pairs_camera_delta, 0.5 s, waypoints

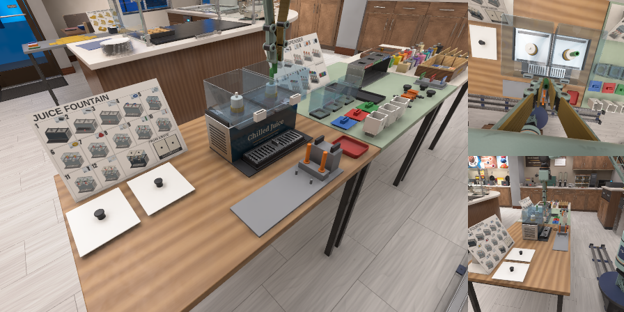R 123 -306 703, 7 79 60, 78 -42 46, 16. Base. Camera 558, -6 -79 -61

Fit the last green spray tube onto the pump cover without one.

position x=-103 y=+20 z=+47 rotation rx=+0.1 ry=-0.3 rz=+0.3 grip=-8
